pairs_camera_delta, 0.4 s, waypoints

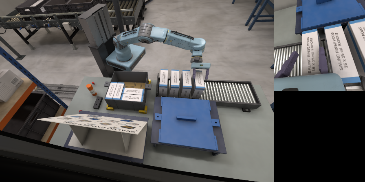R 365 -89 800, -8 100 0, -98 -8 18, 61. Base. Camera 813, -12 -58 -80

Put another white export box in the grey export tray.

position x=+0 y=+1 z=+0 rotation rx=+0.3 ry=+0.3 rz=-0.3 grip=-40 | base forward=+0 left=+0 turn_left=+0.0
